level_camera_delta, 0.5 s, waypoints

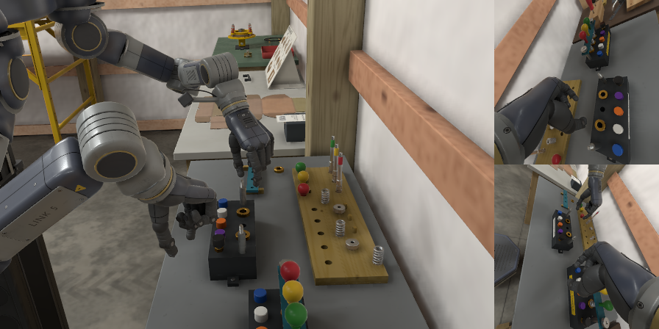R -115 385 555, 0 100 0, 48 0 88, 17, tips 15 24 124, 15 69 125, 7 43 74, -10 40 66, -21 39 59. L -15 429 845, 0 100 0, -58 0 81, 25, tips 15 -19 124, 15 -74 126, 6 -44 74, -10 -40 66, -21 -39 60. Base. Camera 598, -2 43 90, 100 4 0

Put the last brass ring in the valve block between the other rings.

R500500500500500500501t500500500i500500500m500500500l500500500 L542550680500506500501t500500500i500500500m500500500r500500500l500500500 B500500500
